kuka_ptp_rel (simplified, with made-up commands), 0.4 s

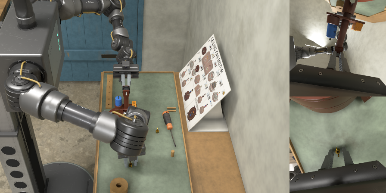R joints 86 28 -123 112 -58 -15 -110, 424 -217 28, 0 0 -100, 98 18 0, 29. L joints 69 44 -108 121 14 14 -121, 404 11 263, 1 -100 1, 100 1 0, 11. Torso joints 811. Base. Camera 405 -1148 1294, 5 73 -69, 100 -4 4

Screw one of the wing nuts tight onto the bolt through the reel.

R: GRIP(0.0)
L: GRIP(0.0)
